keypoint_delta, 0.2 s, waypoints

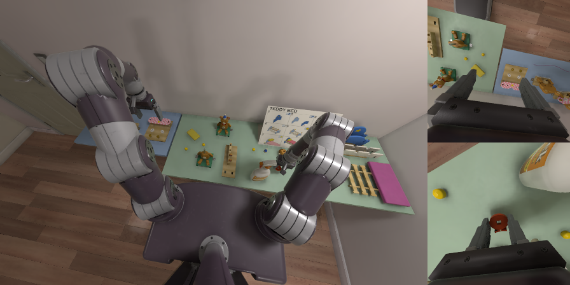R 413 861 322, 1 100 1, -93 1 37, 38. L -305 526 456, 0 100 0, -99 0 14, 94. Base. Camera 909, 0 86 51, 100 0 0

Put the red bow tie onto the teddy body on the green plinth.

R472469517492501519504500482 L499500500501501500501500500 B500500500
